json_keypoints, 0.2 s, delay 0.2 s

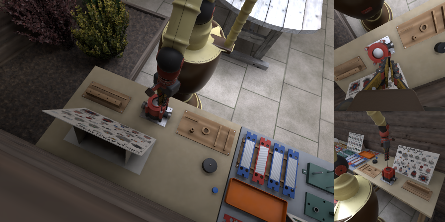R 459 17 1024, 1 0 -100, 38 93 0, 4. Base. Camera 827 124 1756, -41 -9 -91, -39 92 8
{"arm": {"points": [457.1, 17.0, 1143.6, 454.2, 5.8, 1023.5, 463.2, 27.8, 1023.6]}, "base": [0.0, 0.0, 0.000]}

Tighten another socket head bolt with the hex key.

{"arm": {"points": [457.0, 17.3, 1140.9, 454.8, 7.6, 1020.9, 462.4, 26.2, 1020.9]}, "base": [0.2, 0.1, 0.000]}
